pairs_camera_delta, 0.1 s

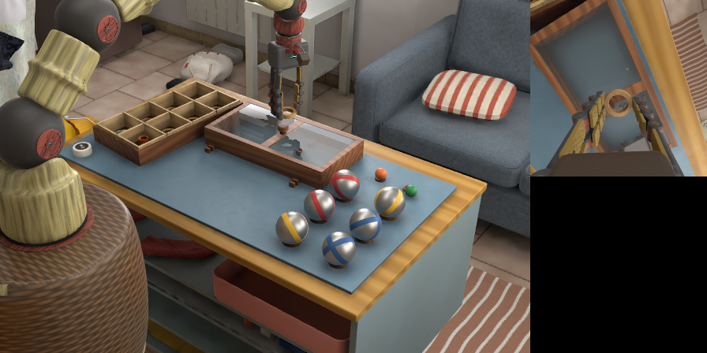R 56 -178 1974, 0 85 53, 88 -25 40, 46. Base. Camera 1045, 0 -84 -54

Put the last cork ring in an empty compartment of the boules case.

position x=-42 y=-18 z=+31 rotation rx=+0.5 ry=+2.7 rz=+2.2 grip=-6 | base forward=+0 left=+0 turn_left=+0.0
